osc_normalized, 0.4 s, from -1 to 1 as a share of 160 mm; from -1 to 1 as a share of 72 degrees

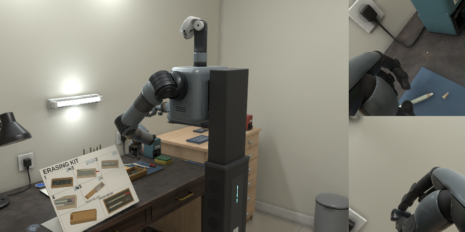R 615 -225 304, 71 -8 -70, 71 4 71, 2, tips 17 32 123, 24 58 125, 6 45 63, -14 43 57. L 574 -81 46, 0 1 -100, -92 38 1, 7, tips 17 -30 108, 25 -63 109, 6 -44 75, -13 -40 67. Base. Camera -901 1301 696, 64 -75 -19, -76 -65 0

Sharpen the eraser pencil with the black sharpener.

[0.000, 0.000, 0.000, 0.000, 0.000, 0.000, 0.99, 0.000, 0.000, 0.000, 0.000, 0.000, 0.000, 0.000, 0.000, 0.000, 0.000, 0.000, 0.000, 0.002, -0.027, -0.047, 0.000, 0.000, 0.000, 0.86, 0.000, 0.000, 0.000, 0.000, 0.000, 0.000, 0.000, 0.000, 0.000, 0.000, 0.000, 0.000, 0.000, 0.000, 0.000]
